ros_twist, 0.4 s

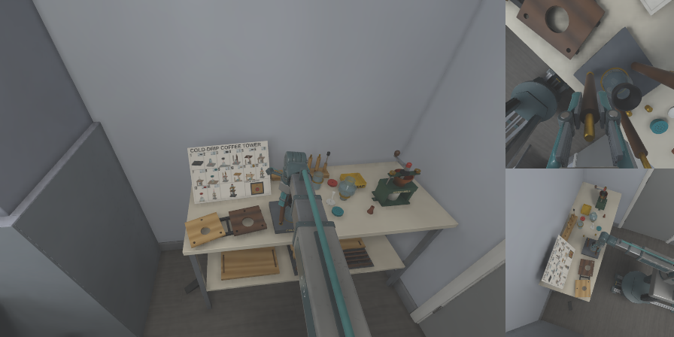R 680 -47 192, 7 8 -99, 77 -64 0, 21. Camera 40 160 921, 76 -9 -64, -11 -99 0

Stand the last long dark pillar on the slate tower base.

twist: {linear: {x: 0.000, y: 0.000, z: -0.024}, angular: {x: 0.00, y: 0.00, z: 0.00}}
gripper: {position: 0.011}
